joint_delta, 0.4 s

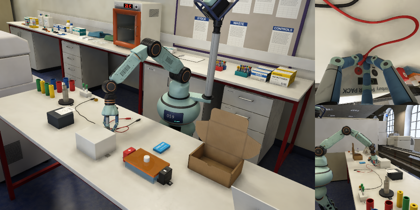R joints 28 44 81 28 43 -112, 586 -240 947, 29 16 -94, 37 89 26, 5, tips 0 -21 145, 4 1 146, -6 1 147. Torso joints 306. Base. Camera 1723 380 1697, -87 -27 -41, -32 95 5

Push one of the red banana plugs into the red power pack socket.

R499515476495506505506t500511495i483491488m520491486 B500500500
